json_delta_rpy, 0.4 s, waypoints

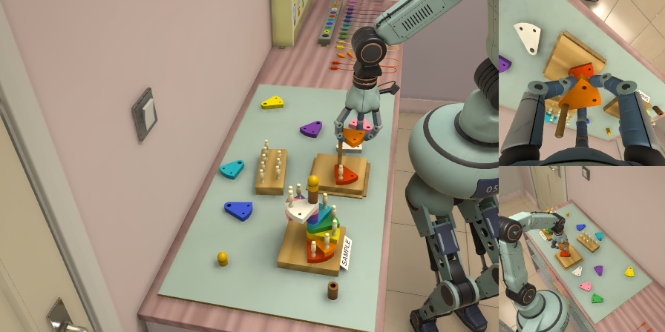R -87 -403 172, -1 -2 -100, 85 -52 0, 44, tips 0 -18 145, 19 11 145, -43 25 146. Base. Camera 905 -1017 978, -75 23 -62, 34 94 -7

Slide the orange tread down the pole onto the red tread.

{"arm": {"position": {"x": 0.2, "y": 0.1, "z": -69.3}, "rotation": {"roll": -0.2, "pitch": 0.0, "yaw": 0.0}, "grip": 0.20, "thumb": {"thumb_x": 0.0, "thumb_y": 21.0, "thumb_z": -11.0}, "index": {"index_x": -27.2, "index_y": -15.0, "index_z": -17.0}, "middle": {"middle_x": 35.7, "middle_y": -19.5, "middle_z": -11.0}}, "base": {"forward": 0.2, "left": -0.1, "turn_left": 0.0}}
